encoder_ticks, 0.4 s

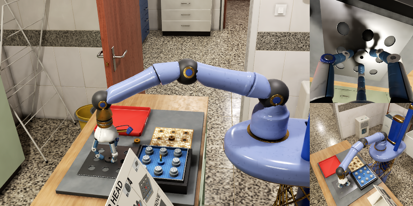R joints -6 66 21 46 -20 70 -51, 678 157 42, 1 0 -100, 29 96 0, 44, tips 0 -30 146, 27 15 146, -25 14 147. Torso joints 565. Base. Camera 287 1148 841, 17 -86 -48, -98 -17 -5
1974,2804,2282,2567,1821,2846,1464,44,0,-30,146,27,15,146,-25,14,147,565,0,0,2048

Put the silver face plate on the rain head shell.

1974,2810,2281,2568,1821,2838,1464,21,0,-23,146,23,13,146,-19,11,147,565,0,0,2048
